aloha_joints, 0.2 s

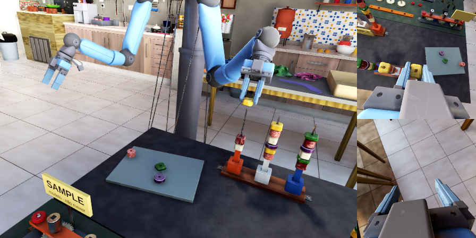R joints 0 17 99 0 -81 0, 651 -215 188, 58 0 -82, 0 -100 0, 94. L joints 68 17 118 32 -106 -35, 368 616 296, 62 16 -77, 26 -97 1, 32. Torso joints 698. Base. Camera 1034 890 536, -69 -58 -43, -66 75 6
[1.184, 0.305, 2.058, 0.566, -1.849, -0.618, 0.34, 0.000, 0.294, 1.728, 0.003, -1.407, 0.002, 1.00, 0.698, 0.000, 0.000, 0.000]

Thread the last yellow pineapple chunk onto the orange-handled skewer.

[1.185, 0.305, 2.056, 0.565, -1.847, -0.619, 0.31, 0.000, 0.294, 1.729, 0.002, -1.408, 0.003, 1.00, 0.698, 0.000, 0.000, 0.000]
